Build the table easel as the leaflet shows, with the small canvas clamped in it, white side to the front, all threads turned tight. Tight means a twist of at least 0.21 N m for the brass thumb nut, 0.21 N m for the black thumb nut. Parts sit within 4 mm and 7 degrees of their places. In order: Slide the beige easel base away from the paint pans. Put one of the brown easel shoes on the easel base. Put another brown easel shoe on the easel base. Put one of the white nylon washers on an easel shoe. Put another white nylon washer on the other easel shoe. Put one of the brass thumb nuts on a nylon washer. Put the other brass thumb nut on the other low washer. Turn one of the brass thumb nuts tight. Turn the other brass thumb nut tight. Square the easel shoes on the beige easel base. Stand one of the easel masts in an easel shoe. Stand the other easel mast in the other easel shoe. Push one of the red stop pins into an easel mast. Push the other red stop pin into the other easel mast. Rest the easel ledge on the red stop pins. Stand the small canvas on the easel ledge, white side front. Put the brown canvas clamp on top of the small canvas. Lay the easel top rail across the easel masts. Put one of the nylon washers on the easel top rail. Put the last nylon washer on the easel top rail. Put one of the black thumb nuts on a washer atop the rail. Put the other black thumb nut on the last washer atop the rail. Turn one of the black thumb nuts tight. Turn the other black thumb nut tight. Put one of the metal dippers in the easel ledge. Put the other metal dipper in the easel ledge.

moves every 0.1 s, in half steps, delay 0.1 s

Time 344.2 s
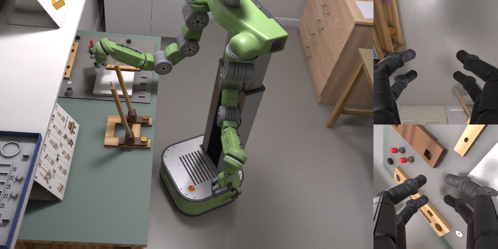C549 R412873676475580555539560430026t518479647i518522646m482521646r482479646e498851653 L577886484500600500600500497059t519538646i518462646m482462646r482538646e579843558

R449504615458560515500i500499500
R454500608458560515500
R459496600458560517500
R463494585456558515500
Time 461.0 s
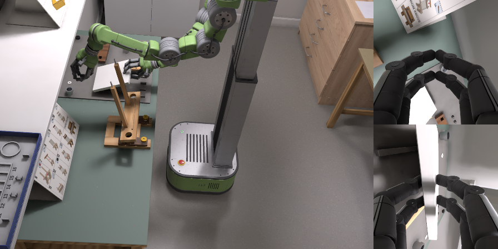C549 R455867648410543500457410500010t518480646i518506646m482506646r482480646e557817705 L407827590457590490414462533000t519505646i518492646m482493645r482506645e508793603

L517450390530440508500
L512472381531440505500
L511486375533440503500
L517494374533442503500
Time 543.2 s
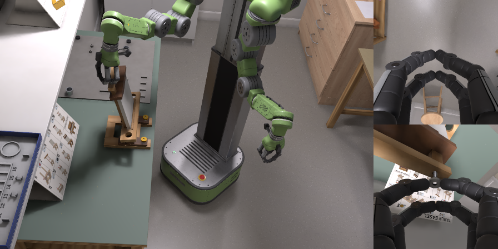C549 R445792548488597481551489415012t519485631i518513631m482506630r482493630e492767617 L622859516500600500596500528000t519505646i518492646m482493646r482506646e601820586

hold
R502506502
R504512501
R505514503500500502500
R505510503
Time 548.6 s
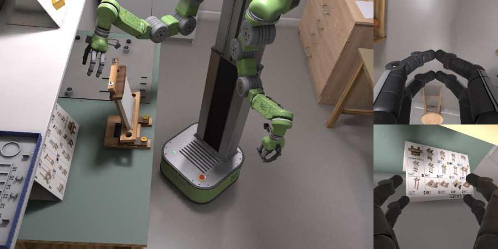C549 R425798575471587461534471411090t518444647i518551647m482551647r482449647e490789636 L622859516500600500596500528000t519505646i518492646m482493646r482506646e601820586

R473572599503522495500t500508500i500488500m500488500r500512500e518544552
R469578598509522491500t500508500i500488500m500488500r500512500
R465574601511524490500t500508500i500488500m500488500r500512500
R466568605509524491500t500509500i500488500m500488500r500512500
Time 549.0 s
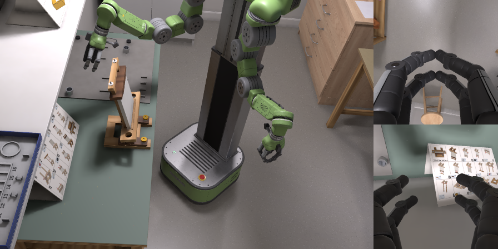C549 R419813596468589468519473406067t518454647i518537647m482537647r482463647e494800648 L622859516500600500596500528000t519505646i518492646m482493646r482506646e602821586

R468562608507526493500t500509500i500495500m500495500r500505500
R471558612509526494500t500512500i500495500m500495500r500505500
R477558613509528494500t500512500i500497500m500496500r500503500
R483560612509528494500t500502499i500496499m500496499r500504499
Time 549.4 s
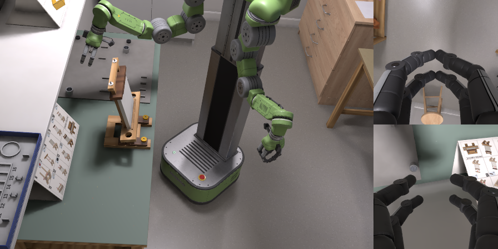C549 R412826619468592479500477403047t518466647i518529647m482529647r482471647e496805656 L622859516500600500596500528000t519505646i518492646m482493646r482506646e602821586

R489564611509528494500t500509498i500483496m500483496r500517496
R495564610509530494500t500504500i500499500m500499500r500501500
R503564611511530494500t500508499i500492498m500492498r500508498e520518525
R509562612511530494500t500500501i500508502m500507502r500492502e522514523
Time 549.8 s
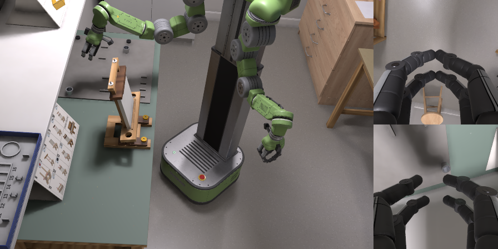C549 R410840643468594491478484404030t518474646i518520645m482520645r482480645e498811662 L622859516500600500596500528000t519505646i518492646m482493646r482506646e602821586

R513558611511530494500 Lr500496499
R518556615511532494500
R524552614511530494500
R528550613511530494500i500501500r500499500
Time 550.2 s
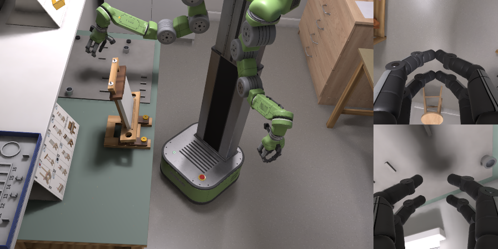C549 R413852667472596505457492410036t518474646i518526647m482525647r482474646e503814667 L622859516500600500596500528000t519505646i518492646m482493646r482506646e602820586

R534550614510530496500
R540548611510528496500
R548546610508528497500
R552542609508528497500 Li500504499
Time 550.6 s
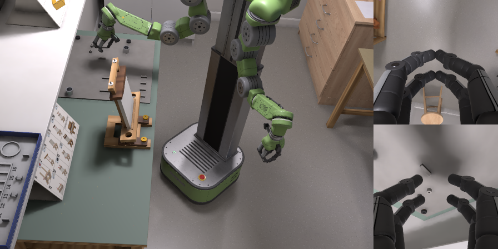C549 R420863691478596516439499421036t518474646i518526646m482526647r482474646e508818671 L622859516500600500596500528000t519505646i518492646m482493646r482506646e602820586

R556540609508528499500
R560538608506526499500
R560536610504524501500 Li500504498
R556534611504524501500e518508511
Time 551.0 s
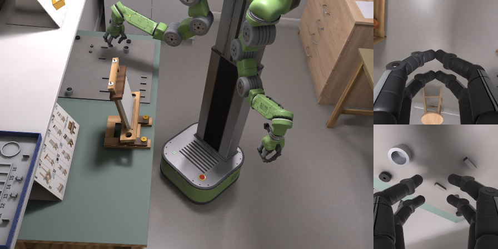C549 R432872714483596523425502434036t518474646i518526646m482526647r482474646e514822674 L622859516500600500596500528000t519505646i518493646m482493646r482506646e602820586

R554532613505522503500e512506512
R552528609503520506500e508504515
R545520594503516508500
R536512571505512505500
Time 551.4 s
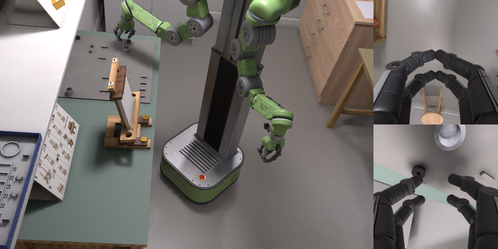C549 R443878737483595527415501447036t518474646i518526646m482526647r482474646e517824677 L622859516500600500596500528000t519506646i518493646m482493646r482506646e602820586

R520506539505506503500
hold
hold
hold
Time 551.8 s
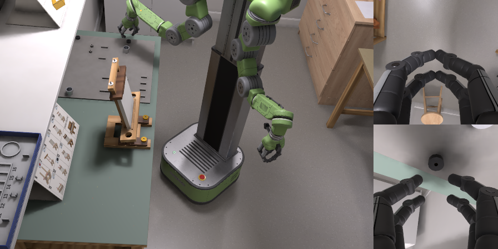C549 R447879745482594530413500450036t518474646i518526646m482526647r482474646e518824678 L622859516500600500596500528000t519506646i518493646m482493646r482506646e602820586

hold
Li500503499
hold
R500500498
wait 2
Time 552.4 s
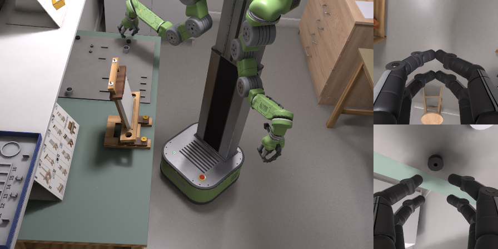C549 R447880744482594530413500450036t518474646i518526646m482526647r482474646e518824678 L622859516500600500596500528000t519505646i518492646m482493646r482506646e601820586

hold
R502522500
R502544500
R500550500
